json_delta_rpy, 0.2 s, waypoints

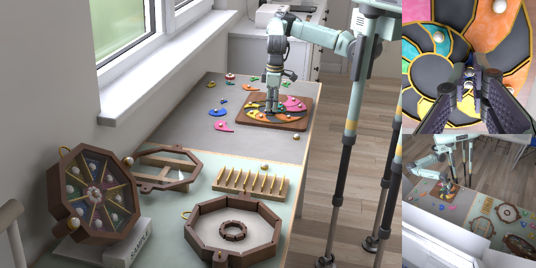R 263 412 51, 0 0 -100, -74 67 0, 9. Base. Camera -1047 1415 756, 79 -42 -45, -47 -88 0

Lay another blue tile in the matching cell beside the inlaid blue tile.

{"arm": {"position": {"x": -0.7, "y": -0.7, "z": -5.0}, "grip": 0.00}, "base": {"forward": 0.0, "left": 0.1, "turn_left": 0.0}}
